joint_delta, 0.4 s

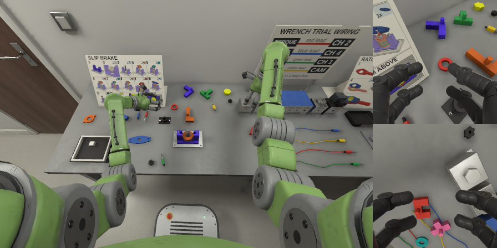R joints 11 35 36 40 56 -144 76, 638 -309 176, 0 -1 -100, 86 -51 1, 51, tips 19 -33 132, 18 33 132, -18 34 132, -18 -33 132. L joints 15 17 6 86 69 -92 64, 666 187 119, 60 -51 -62, -64 -76 0, 33, tips 18 25 147, 18 -25 146, -18 -25 146, -18 25 146. Torso joints 726. Base. Head 2 57. Camera 105 2 759, 54 2 -84, 4 -100 0

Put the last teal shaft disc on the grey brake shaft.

R619480505513495504461501t500500500i500500500m500500500r500500500 L500500502502500497503501i500500500m500500500r500501500 T498 B500500500
